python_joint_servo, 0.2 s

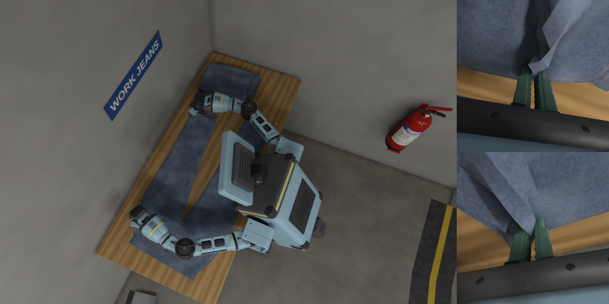R joints 129 38 -94 53 -94 74 -155, 737 -389 821, 31 -4 -95, 14 99 0, 7. L joints 129 39 -92 57 84 -79 30, 718 388 822, 26 6 -97, -20 98 0, 7. Torso joints 263. Base. Camera 93 557 2562, 16 -40 -90, -92 -39 0
right.servo_j([2.259, 0.661, -1.637, 0.930, -1.642, 1.291, -2.713])
right.gripper.move(0.007)
left.servo_j([2.251, 0.689, -1.599, 0.996, 1.469, -1.371, 0.517])
left.gripper.move(0.007)
torso.move(0.263)
base.move(0.000, 0.000, 0.000)

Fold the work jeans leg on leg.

right.servo_j([2.294, 0.679, -1.637, 0.966, -1.651, 1.326, -2.690])
left.servo_j([2.278, 0.705, -1.592, 1.030, 1.457, -1.399, 0.512])
left.gripper.move(0.005)
